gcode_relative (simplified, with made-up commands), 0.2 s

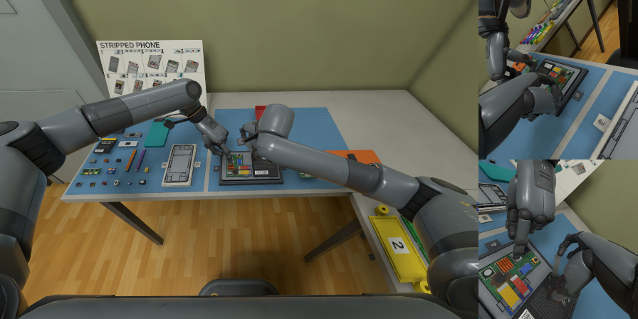R 557 -45 863, 1 -1 -100, 95 31 0, 28, tips 17 16 109, 27 77 109, 6 45 64, -14 43 56. L 556 81 840, 2 3 -100, 38 92 3, 0, tips 35 -77 95, 29 -110 121, 6 -40 65, -13 -38 59. Base. Head 0 52. Camera 124 -1 1339, 62 0 -78, -1 -100 0

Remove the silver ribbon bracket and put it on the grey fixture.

T1 G91 G1 X22.6 Y-4.7 Z-2.8 A-0.2 B-0.1 C8.0 S12.3
